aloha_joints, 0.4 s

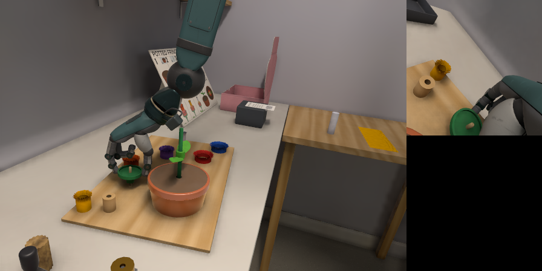R joints -42 90 77 -24 0, 474 388 828, 0 0 -100, 75 66 0, 33, tips 15 13 125, 15 78 125, 6 44 68. Torso joints 931. Camera 9 661 1130, 63 -68 -37, -71 -70 7
[-0.726, 1.579, 1.342, -0.427, 0.001, 0.34, 0.015, 0.013, 0.125, 0.015, 0.078, 0.125, 0.006, 0.044, 0.068, 0.931]

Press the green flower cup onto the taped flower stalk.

[-0.743, 1.336, 1.658, -0.495, -0.002, 0.18, 0.015, 0.017, 0.125, 0.015, 0.074, 0.125, 0.006, 0.044, 0.069, 0.931]
